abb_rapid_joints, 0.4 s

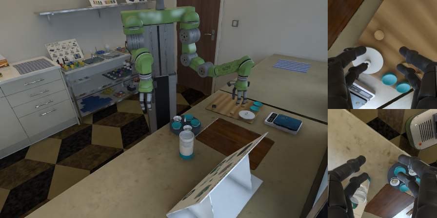R joints 2 14 91 13 106 164 -53, 561 -215 235, -1 0 -100, -92 40 1, 57, tips 18 -37 146, 18 36 147, -18 36 147, -18 -36 147. L joints 25 0 63 55 106 164 65, 491 390 105, 0 -1 -100, -96 27 0, 57, tips 19 37 146, 18 -36 146, -18 -37 146, -18 37 146. Torso joints 754. Base. Camera 1434 -332 759, -82 19 -54, 25 97 -5
T_ROB_R: MoveAbsJ [2.3,14.0,91.4,12.5,105.7,164.3,-53.1], vmax, fine, tool0;
T_ROB_R: g_MoveTo 56.7;
T_ROB_R: Set_thumb [18.4,-36.6,146.3];
T_ROB_R: Set_index [18.4,36.1,146.8];
T_ROB_R: Set_middle [-18.4,36.4,146.8];
T_ROB_R: Set_ring [-18.4,-36.1,146.5];
T_ROB_L: MoveAbsJ [25.3,0.2,62.5,55.2,105.8,164.1,64.8], vmax, fine, tool0;
T_ROB_L: g_MoveTo 57.5;
T_ROB_L: Set_thumb [18.6,37.0,146.1];
T_ROB_L: Set_index [18.4,-36.5,146.2];
T_ROB_L: Set_middle [-18.4,-36.8,146.2];
T_ROB_L: Set_ring [-18.4,36.5,146.3];
Set_torso [754.5];
Set_base [0.0,0.0,0.0];

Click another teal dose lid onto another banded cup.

T_ROB_R: MoveAbsJ [2.3,14.0,91.4,12.4,105.7,164.3,-53.1], vmax, fine, tool0;
T_ROB_R: g_MoveTo 56.8;
T_ROB_R: Set_thumb [18.4,-36.7,146.3];
T_ROB_R: Set_index [18.4,35.9,146.8];
T_ROB_R: Set_middle [-18.4,36.7,146.8];
T_ROB_R: Set_ring [-18.4,-35.9,146.5];
T_ROB_L: MoveAbsJ [36.8,12.8,46.4,57.7,110.4,158.9,71.6], vmax, fine, tool0;
T_ROB_L: Set_thumb [18.6,37.2,146.1];
T_ROB_L: Set_index [18.4,-36.8,146.2];
T_ROB_L: Set_middle [-18.4,-37.1,146.2];
T_ROB_L: Set_ring [-18.4,36.8,146.3];
